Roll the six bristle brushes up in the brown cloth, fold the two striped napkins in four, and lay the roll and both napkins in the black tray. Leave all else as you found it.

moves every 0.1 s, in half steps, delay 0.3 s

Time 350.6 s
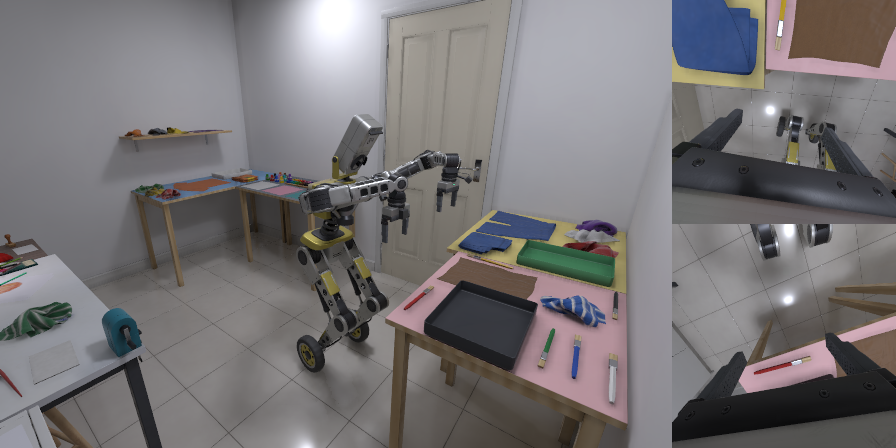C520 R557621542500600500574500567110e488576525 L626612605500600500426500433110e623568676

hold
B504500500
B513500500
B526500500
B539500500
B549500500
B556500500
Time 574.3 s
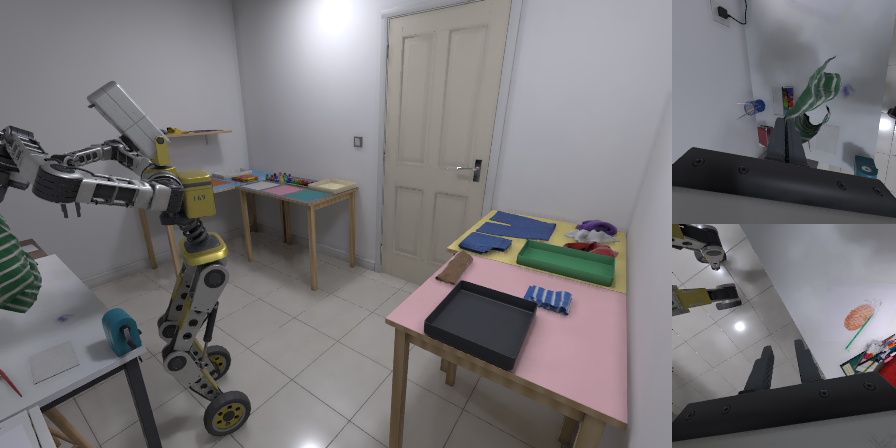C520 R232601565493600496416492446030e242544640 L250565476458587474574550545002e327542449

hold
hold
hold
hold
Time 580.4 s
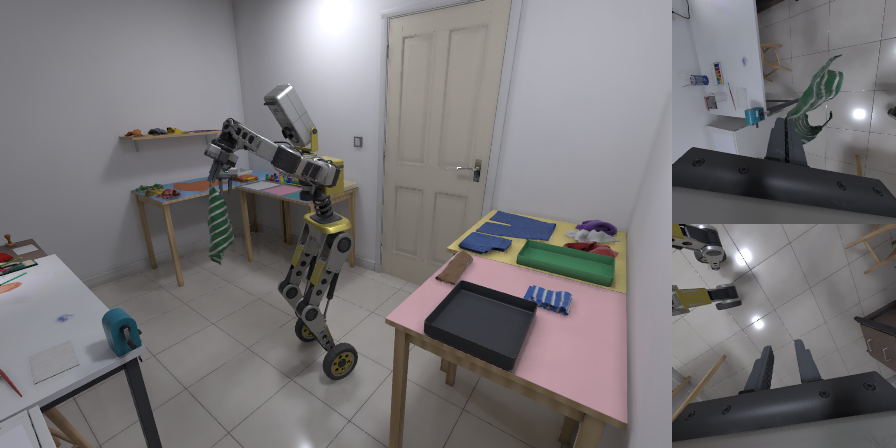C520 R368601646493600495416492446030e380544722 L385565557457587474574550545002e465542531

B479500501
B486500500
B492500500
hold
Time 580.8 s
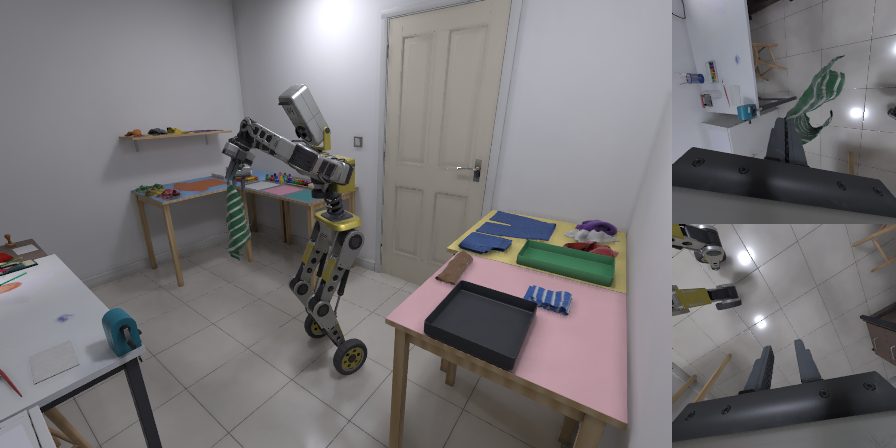C520 R380601654493600495416492446030e390544728 L397565564457587474574550545002e475542538

B500500504
B501500510
B500500516
B499500521
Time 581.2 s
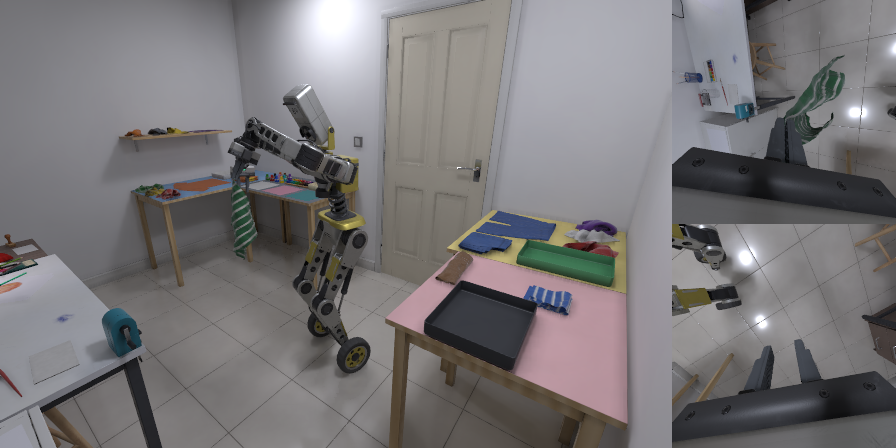C520 R382601655493600495416492446030e392544729 L400565566457587474574550545002e478542539

L501500498 B499500527
R501500498 B500500533
B500500538
B500500543
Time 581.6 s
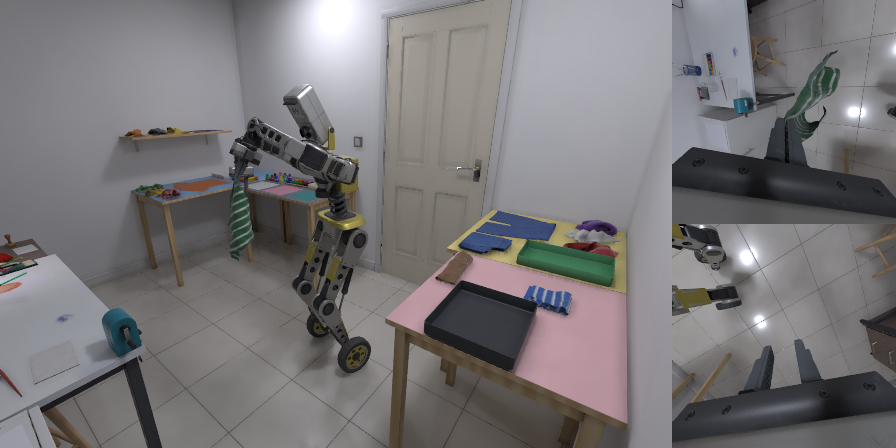C520 R382601649493600495420492441030e387544723 L405565561459587472572550549002e485542538

L502500501 B500500548
B500500552
B500500556
B500500561
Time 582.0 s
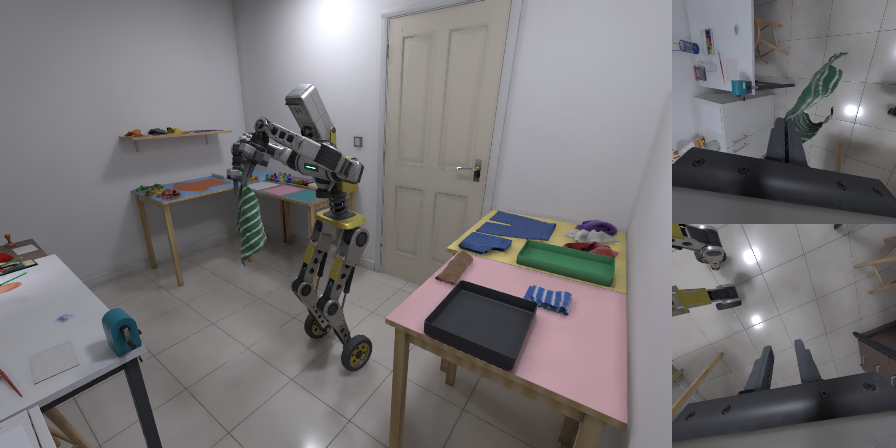C520 R384601635494600494427492432030e379544708 L417565550463587467565550557002e500542538

B500500565
R501500498 L501500498 B500500568
B500500571
B500500574
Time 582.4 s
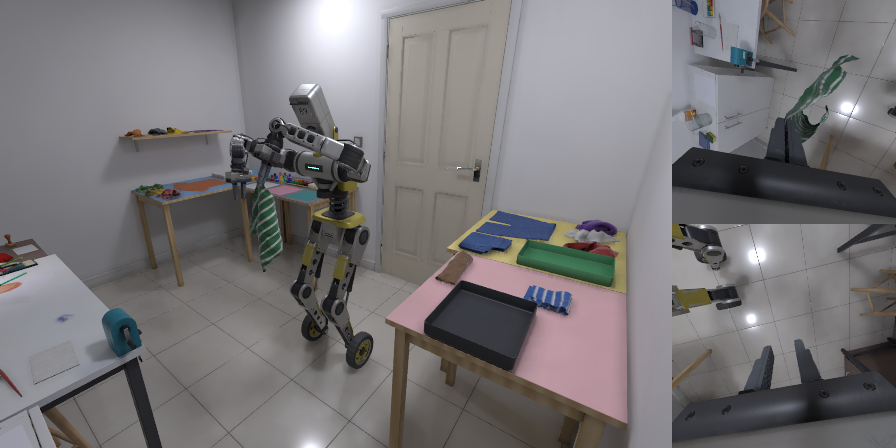C520 R389601616495600493441492420030e371544686 L437565538469587461554550568002e522542541

B500500577
B500500579
B500500581
B500500582
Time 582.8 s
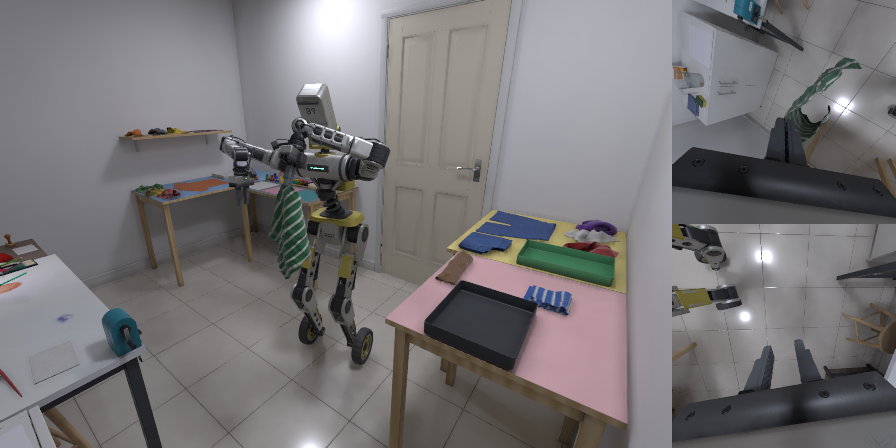C520 R400601593497600493460492409030e367544657 L464565529479587455537550578002e547542550

B500500583
B500500584
B500500584
B500500584
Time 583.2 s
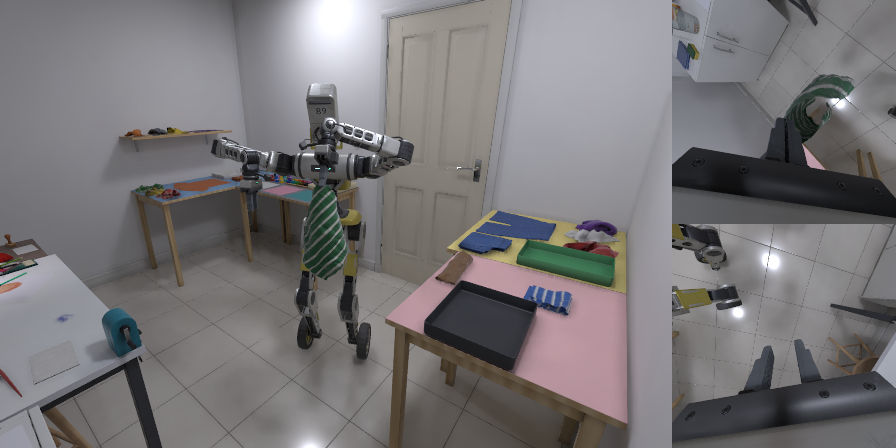C520 R418601572499600492484492402030e371544625 L497565525491587451517550585002e571542567

B500500583
B500500582
B500500581
B500500579
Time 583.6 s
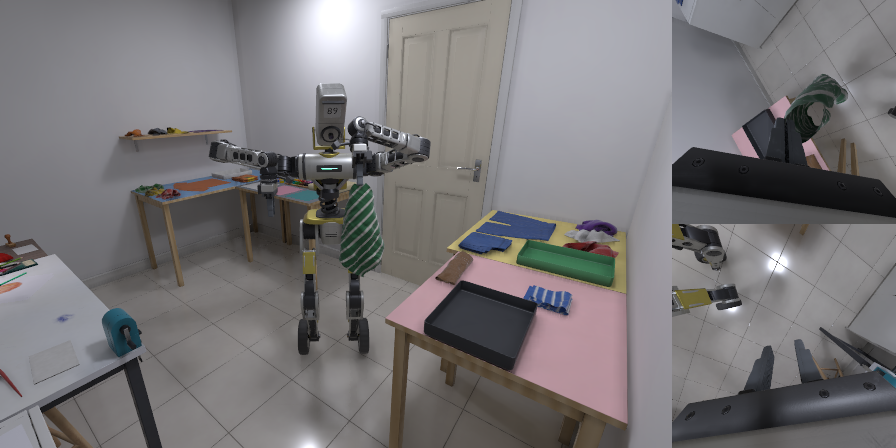C520 R442601555501600492510492401030e382544594 L530565531504587450494550586002e591542591

B500500576
B500500574
B500500572
B500500568
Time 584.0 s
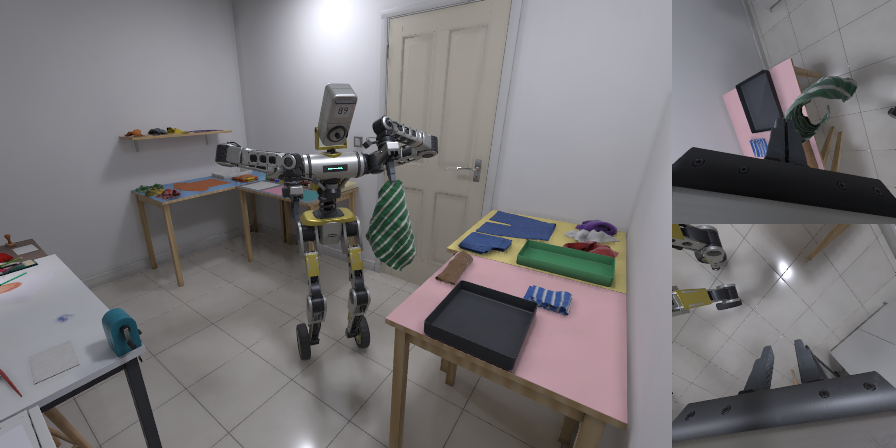C520 R468601546503600492534492406030e400544569 L559565543516587453473550582002e604542616

B500500564
B500500561
B500500557
B500500552
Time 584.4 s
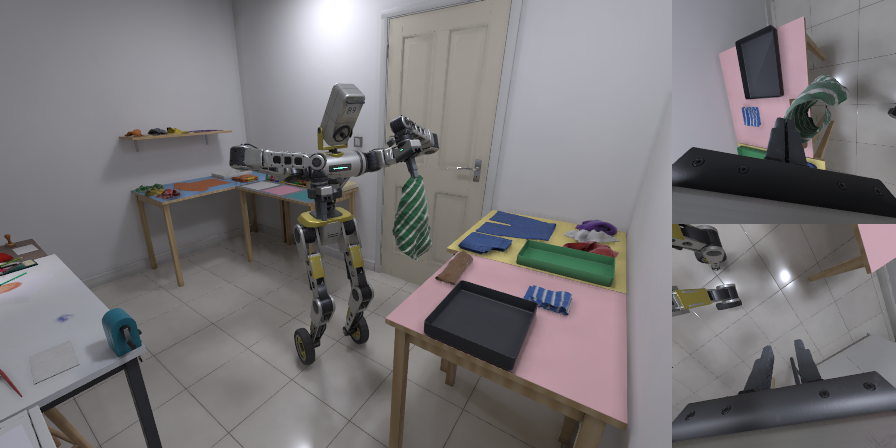C520 R492601543504600493554492416030e420544551 L582565560526587457456550574002e609542641

R498500499 B500500547
B500500542
L498500499 B500500537
B500500532
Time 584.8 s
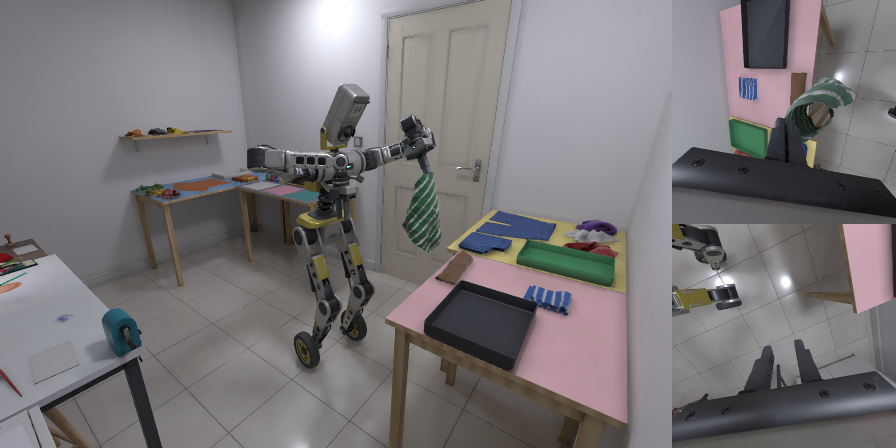C520 R511601544505600494567492427030e438544541 L596565577532587462444550566002e610542660

B500500527
B500500521
B500500515
R498500499 L499500497 B500500510
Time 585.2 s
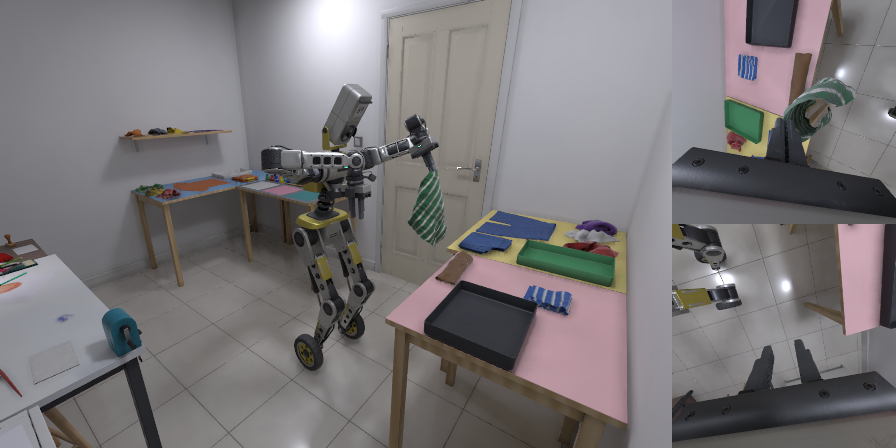C520 R523601547506600495575492434030e450544536 L604565589537587466437550559002e609542671

hold
B505500501
B515500500
B527500500
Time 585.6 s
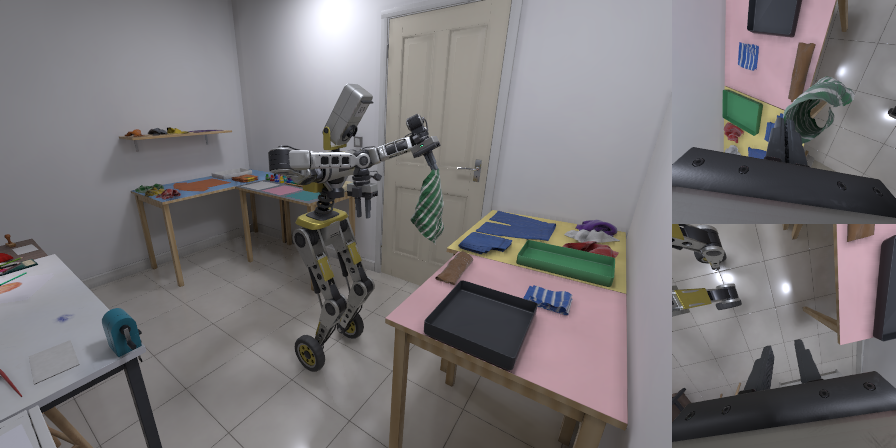C520 R527601548506600495578492438030e454544534 L607565593538587468434550556002e608542675

L504502497 B537500500
B546500500
B553500500
B559500500
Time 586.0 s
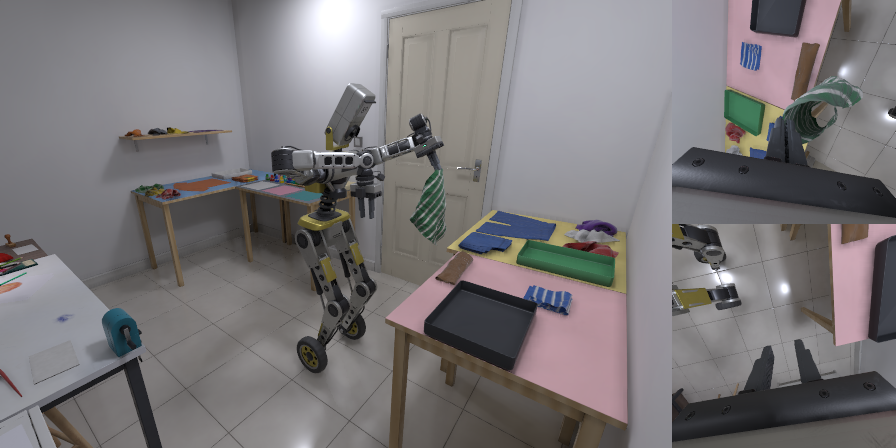C520 R533601543507600495578492438030e462544527 L613565588538587468434550556002e616542668

B563500500
B565500500
B564500500
B561500501
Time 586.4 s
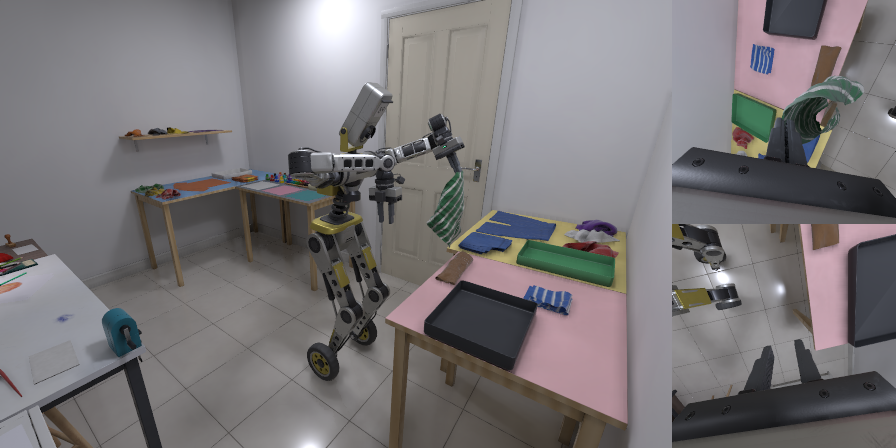C520 R552601527507600495578492438030e481544511 L631565572538587468434550556002e635542651

B557500501
B551500500
B543500500
B533500500
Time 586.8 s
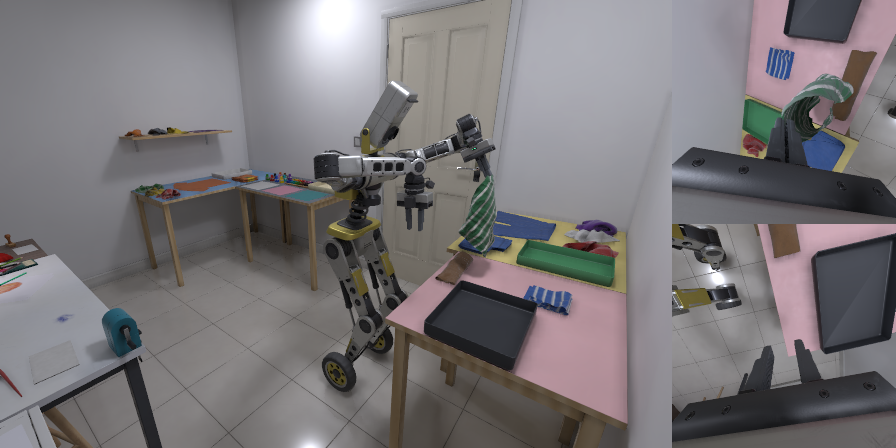C520 R574601508506600495578492438030e502544493 L653565553538587468434550556002e656542634

B523500500
B512500500
hold
hold
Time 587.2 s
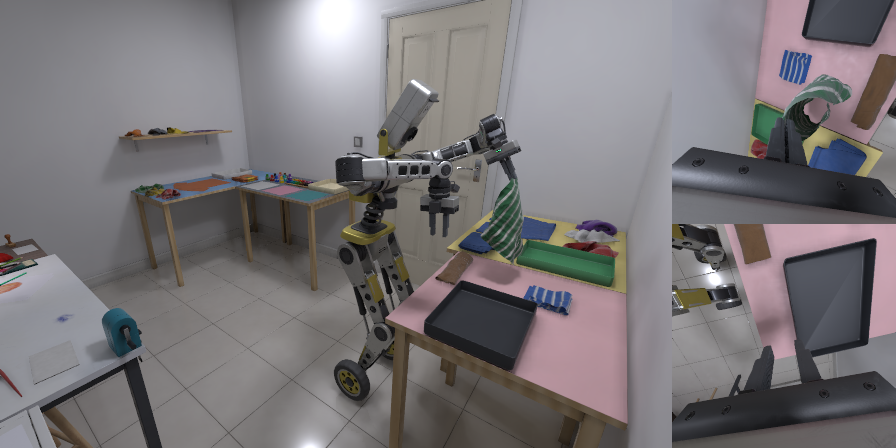C520 R587602497506600495578492438030e514544482 L666565542538587468434550556002e668542623

hold
hold
hold
hold
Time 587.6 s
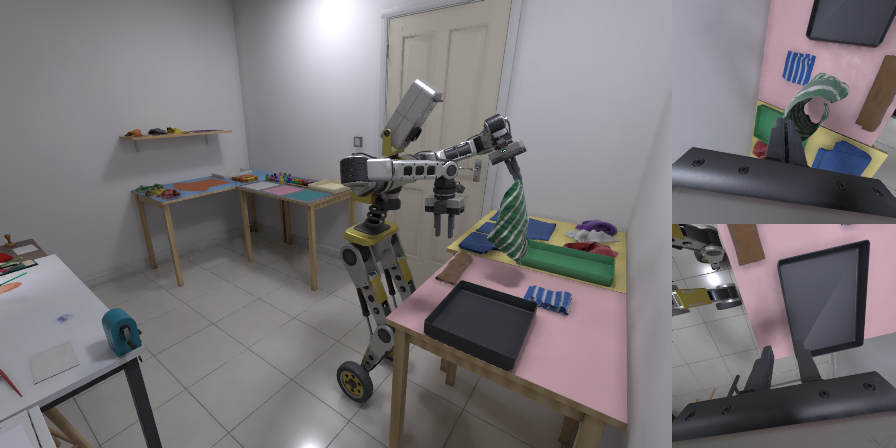C520 R588601496506600495578492438030e514544482 L667565541538587468434550556002e668542623

hold
hold
hold
hold
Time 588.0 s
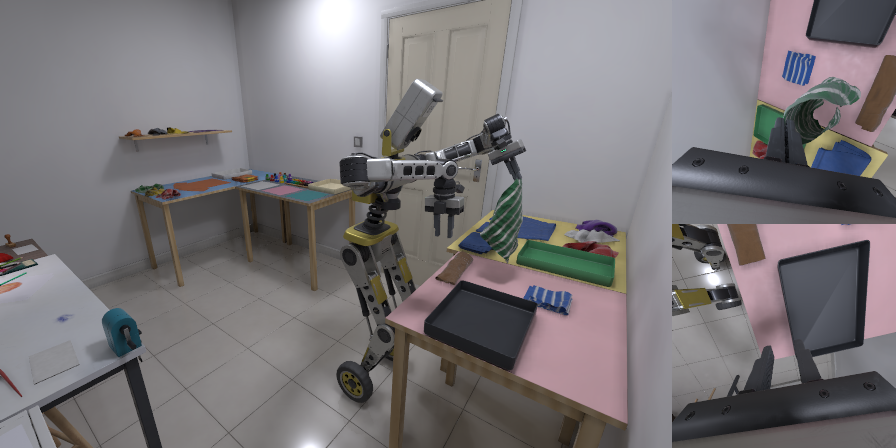C520 R588601496506600495578492438030e514544482 L667565541538587468434550556002e668542623

hold
hold
hold
hold
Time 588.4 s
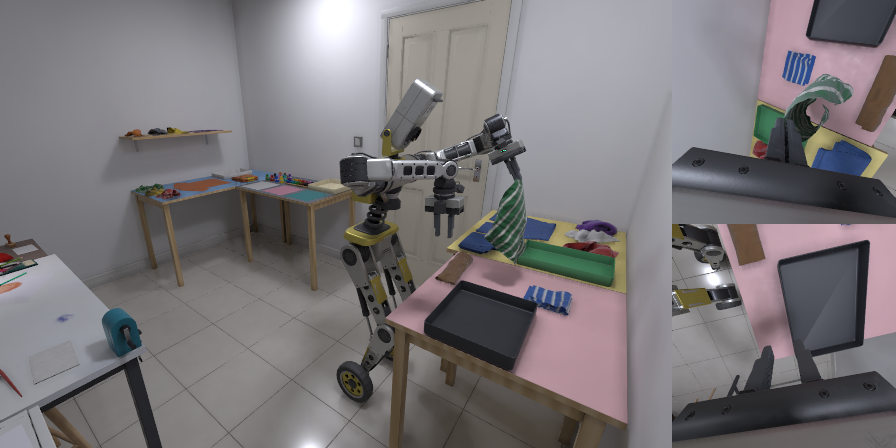C520 R588601496506600495578492438030e514544482 L667565541538587468434550556002e669542623

hold
hold
hold
hold
